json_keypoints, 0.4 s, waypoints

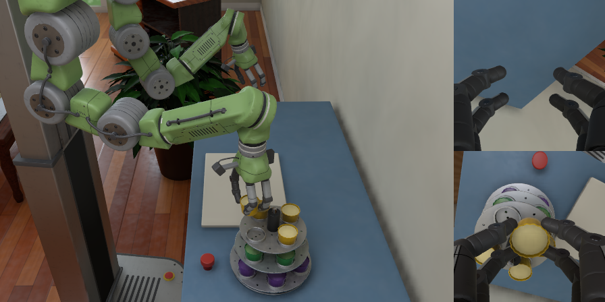R 480 -256 208, 0 1 -100, -51 86 1, 26, tips 19 -21 146, 18 21 146, -18 21 146, -18 -20 146. L 437 431 172, 27 21 -94, -62 78 0, 54, tips 19 35 146, 18 -35 147, -18 -34 146, -18 34 146. Base. Camera 518 -1054 919, -9 81 -58, 99 12 0
{"right": {"points": [479.8, -257.0, 328.1, 491.4, -275.8, 207.9, 467.8, -236.3, 208.3], "thumb": [18.6, -20.7, 145.9], "index": [18.4, 21.3, 146.1], "middle": [-18.4, 21.1, 145.9], "ring": [-18.4, -20.2, 146.2]}, "left": {"points": [404.8, 405.6, 284.6, 414.3, 460.2, 171.9, 460.1, 402.5, 171.9], "thumb": [18.5, 34.9, 146.3], "index": [18.4, -34.8, 146.7], "middle": [-18.4, -33.8, 146.2], "ring": [-18.4, 33.9, 146.3]}, "base": [0.0, 0.0, 0.000]}

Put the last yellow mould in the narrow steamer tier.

{"right": {"points": [498.4, -291.0, 312.7, 506.7, -304.7, 192.7, 490.5, -277.6, 192.7], "thumb": [18.4, -13.1, 143.5], "index": [18.4, 8.3, 141.6], "middle": [-18.4, 9.4, 142.6], "ring": [-18.4, -6.9, 141.6]}, "left": {"points": [405.1, 405.2, 284.6, 414.5, 459.7, 172.0, 460.4, 402.0, 171.9], "thumb": [18.5, 34.7, 146.3], "index": [18.4, -34.2, 146.6], "middle": [-18.4, -34.1, 146.2], "ring": [-18.4, 34.0, 146.3]}}
